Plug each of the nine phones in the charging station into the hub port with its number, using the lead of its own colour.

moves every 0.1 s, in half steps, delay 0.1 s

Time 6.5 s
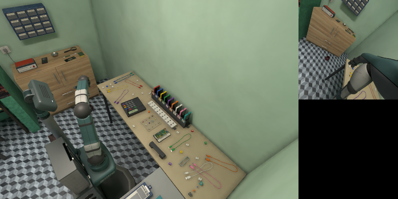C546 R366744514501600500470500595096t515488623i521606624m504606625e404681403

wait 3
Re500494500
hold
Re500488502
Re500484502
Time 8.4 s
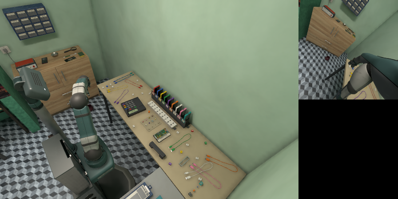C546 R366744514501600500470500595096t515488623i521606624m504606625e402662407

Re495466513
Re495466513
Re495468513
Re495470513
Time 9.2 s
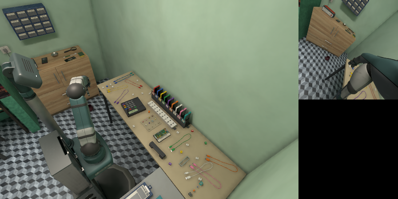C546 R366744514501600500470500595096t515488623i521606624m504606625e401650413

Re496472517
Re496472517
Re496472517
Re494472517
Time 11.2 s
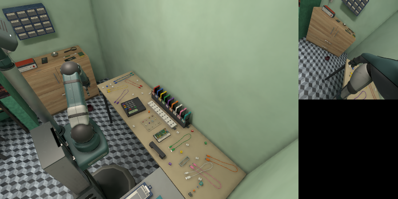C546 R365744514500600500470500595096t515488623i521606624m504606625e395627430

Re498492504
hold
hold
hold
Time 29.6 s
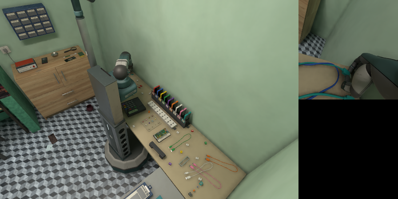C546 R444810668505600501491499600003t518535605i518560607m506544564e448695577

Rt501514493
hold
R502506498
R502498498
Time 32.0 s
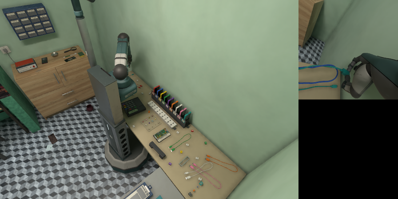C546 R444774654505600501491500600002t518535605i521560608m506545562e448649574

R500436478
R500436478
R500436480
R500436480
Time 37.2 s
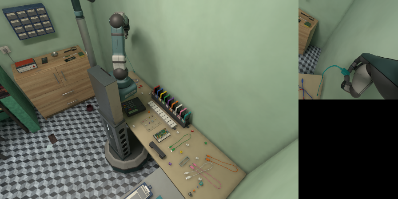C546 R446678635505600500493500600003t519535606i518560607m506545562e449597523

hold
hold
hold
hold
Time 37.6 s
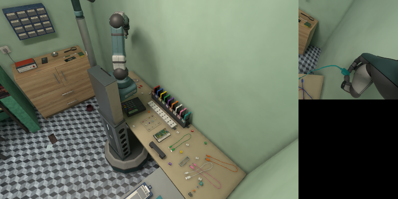C546 R446677635505600500493500600003t518535606i518560607m506545562e449597523

hold
hold
hold
hold
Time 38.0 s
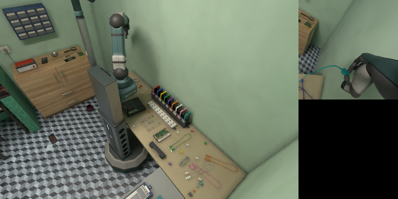C546 R446677635505600500493500600003t518535606i518560607m506545562e449597523

hold
hold
hold
hold
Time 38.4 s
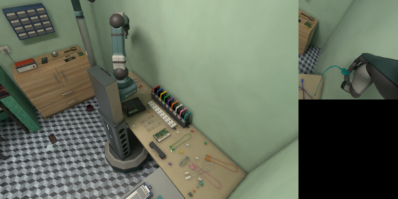C546 R446677635505600500493500600003t518535606i518560607m506545562e449597523

hold
hold
hold
hold
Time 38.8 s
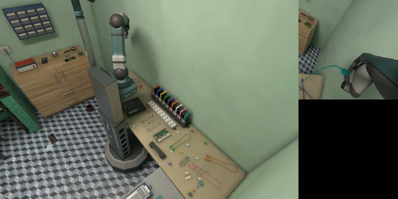C546 R446677635505600500493500600003t518535606i518560607m506545562e449597523

hold
Rt499513494
hold
hold
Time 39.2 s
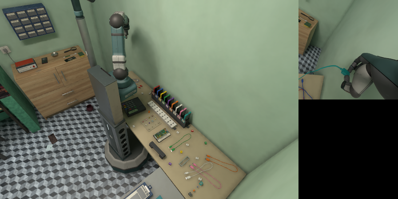C546 R446677635505600500493500600003t518535606i518560607m506545562e449597523

hold
hold
Rt499509496i503486490
Rt499505499i503490493m500500499
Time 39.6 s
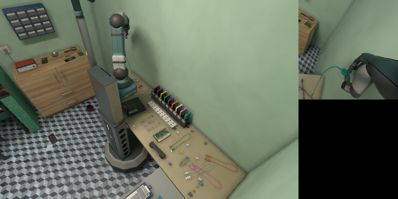C546 R446677635505600500493500600003t517535606i518560607m506545562e449597523

Rt499503499i501492494
hold
Rt501506498m500500501
hold
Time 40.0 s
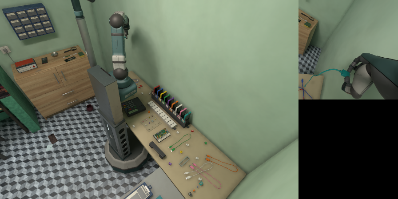C546 R446677635505600500493500600005t516533607i519560607m506545562e449597523

hold
hold
hold
hold
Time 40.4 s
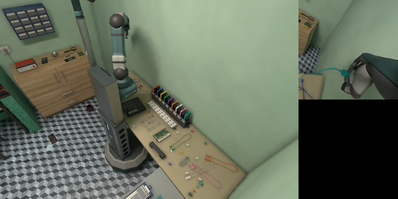C546 R446677635505600500493500600005t516532607i518560606m506545563e449597523

hold
hold
hold
Rt501507497i501493496
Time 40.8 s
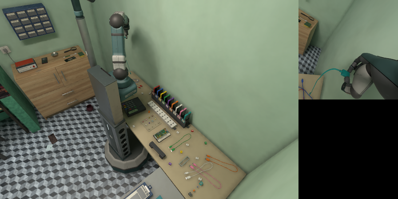C546 R446677635505600500493500600005t516532607i518560606m506545563e449597523

hold
hold
hold
hold
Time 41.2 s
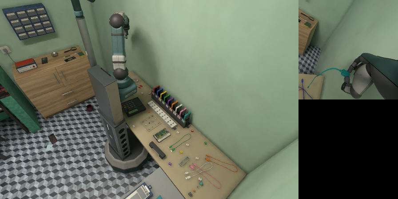C546 R446677635505600500493500600005t516532607i518560606m506545563e449597523

hold
hold
hold
hold
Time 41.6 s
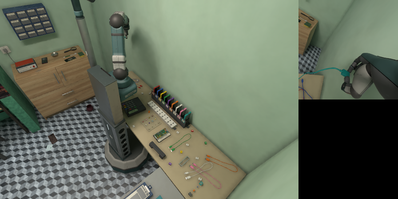C546 R446677635505600500493500600005t516533606i518560606m506545563e449597523

hold
hold
hold
hold
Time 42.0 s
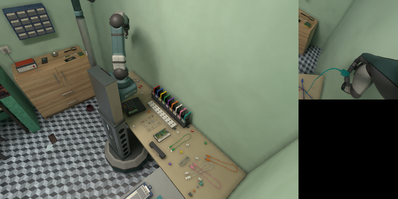C546 R446677635505600500493500600005t516533606i518560606m506545563e449597523

hold
Rt502507497i501494497
hold
hold
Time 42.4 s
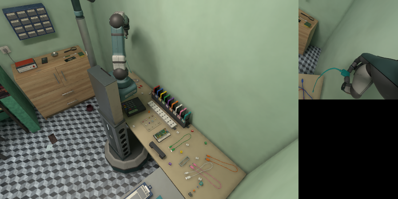C546 R446677635505600500493500600005t517533606i518560607m506545563e449597523

hold
hold
hold
hold
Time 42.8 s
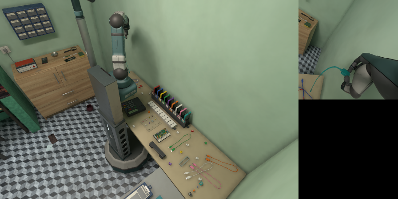C546 R446677635505600500493500600004t518533606i518560607m506545563e449597523

hold
hold
hold
hold
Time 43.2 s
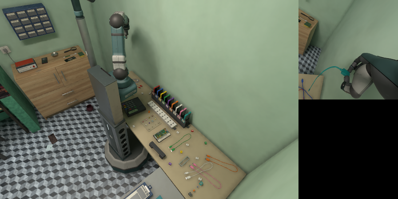C546 R446677635505600500493500600004t518533606i518560607m506545563e449597523

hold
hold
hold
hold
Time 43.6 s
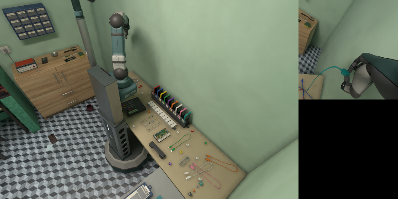C546 R446677635505600500493500600004t518533606i518560607m506545563e449597523

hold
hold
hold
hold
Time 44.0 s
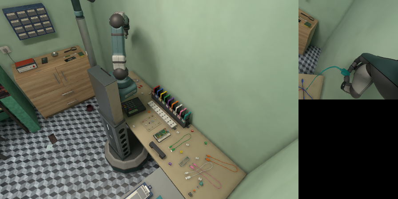C546 R446677635505600500493500600004t518533606i518560607m506545563e449597523

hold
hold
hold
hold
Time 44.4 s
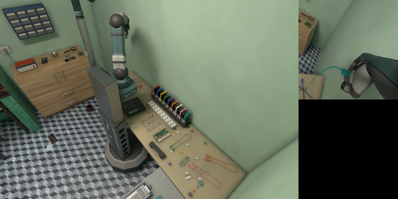C546 R446677635505600500493500600004t518533606i518560607m506545563e449597523

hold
R505498493500498498500
R509498489498496496500
R514496482497494494500
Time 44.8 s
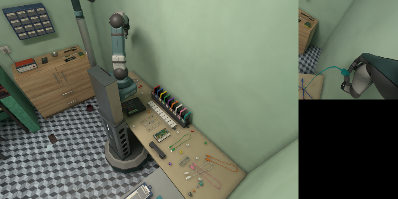C546 R447677635506600500492501600004t518533606i518560607m506545563e450596522

R518496478495494492500
R521494474495492492500
R525494471495490490500
R532494462491486487500
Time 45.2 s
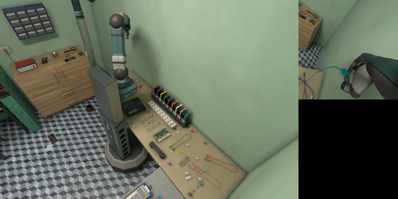C546 R451676629512599497487505599004t518533606i518560607m506545563e450595518

R539492452488484485500
R548490439486480483500
R557486430484476480500t500507497i501493496
R562486423482474480500t500509496i502491495
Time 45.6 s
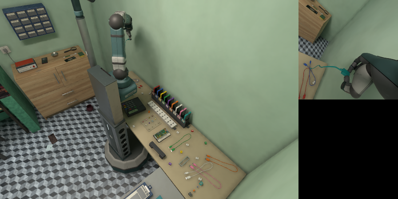C546 R459675620523597492476514596004t518533606i518560607m506545563e451594512

R566486421482474480500t500511495i502490494
R572486416480474482500t501513494i503488493
R577488407478474482500t501514493i503487492
R580488403478472484500t501515493i502485491
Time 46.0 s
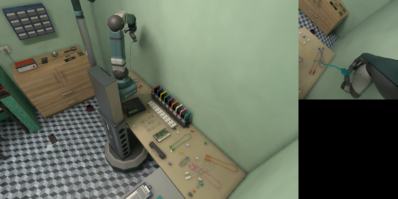C546 R473671602539591486461530587003t518534605i519560607m506545563e451592502

R586486396476474486500
R587488394477476488500i498484490
R591490392477476490500t503514493
R591490390477480494500
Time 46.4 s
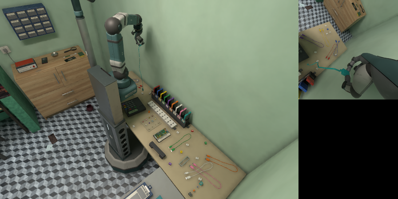C546 R490669580552583481450548572002t517536605i522560608m506545563e448592491

R591490388479484496500
R593492386482488498500
R592496384484492500500
R590498384486496501500
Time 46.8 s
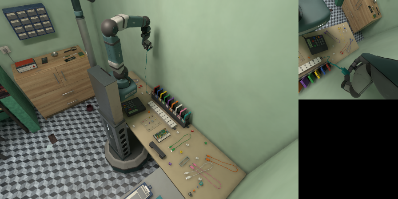C546 R510667553557578475442560556002t519536605i518560608m506545563e442592486

R590498384486496503500
R590498384488498503500
R588500382490498503500
R586502382492498505500
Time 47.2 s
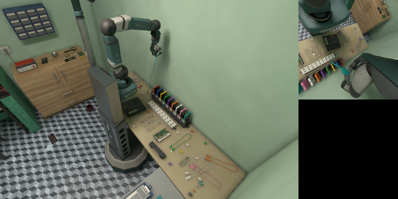C546 R528666529556577470439563548002t519536605i518560608m506545563e443592490

R584504385492496505500
R577510393495494507500
R568518402497492508500
R559520413497492508500
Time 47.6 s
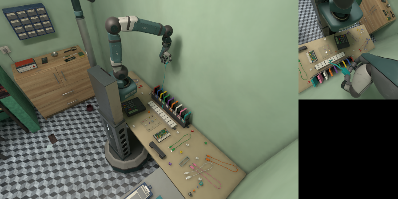C546 R542667509554578469435562543002t519536605i518560608m506545563e450592494

R556518422499490506500
R553518426499488506500
R547522433501488508500
R537534448501488510500
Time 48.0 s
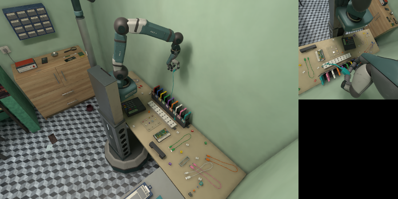C546 R555672489551582473427558536002t519536605i518560608m506545563e466593494

R525544465501486510500
R510546485501486510500t500514494i504483489
R502544496501490510500
R498542500501490510500
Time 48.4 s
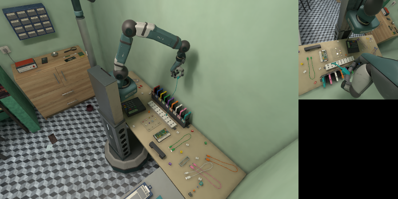C546 R559680483547585478420552530002t519536605i518560608m506545563e474595493

R498540500501490508500
R494540505501492508500
R489542509501492508500
R486540518501492508500
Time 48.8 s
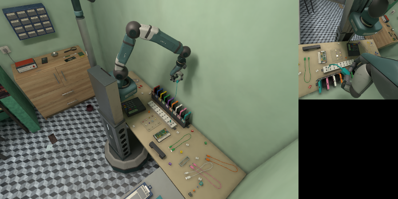C546 R558690483543589482415546525002t519535605i518560608m506545563e479597493

R482538522501492508500
R482536522501494508500
R484532518499496508500
R487522511500496504500
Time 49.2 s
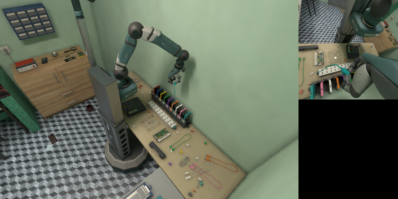C546 R555699488538591485411540520002t519535605i518560608m506545563e482598494

R491514507500496502500
R493512507500498502500
R495512507500498504500
R497510506
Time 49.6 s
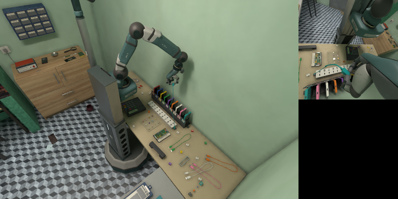C546 R552703490536592486409538518002t519535605i518560608m506545563e484599495

R496508504
hold
hold
R500500500
